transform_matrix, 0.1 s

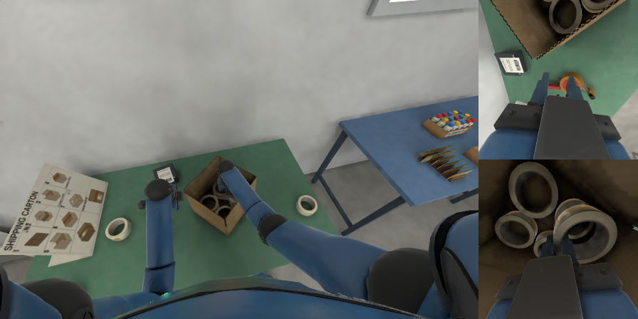R 533 13 135, 0 -3 -100, 12 -99 3, 17. L 444 241 256, 26 6 -97, -96 -12 -26, 37. Base. Camera 104 -5 978, 61 -5 -79, -7 -100 0
right matrix: 0.993 0.121 -0.002 0.533 0.121 -0.992 -0.028 0.013 -0.005 0.028 -1.000 0.135; gripper: 0.017
left matrix: 0.131 -0.958 0.255 0.444 -0.991 -0.120 0.057 0.241 -0.024 -0.261 -0.965 0.256; gripper: 0.037
base: 0.000 0.000 0.000

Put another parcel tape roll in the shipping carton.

right matrix: 0.993 0.120 0.001 0.533 0.120 -0.992 -0.029 0.013 -0.002 0.029 -1.000 0.100; gripper: 0.000
left matrix: 0.131 -0.958 0.255 0.444 -0.991 -0.120 0.057 0.241 -0.024 -0.260 -0.965 0.256
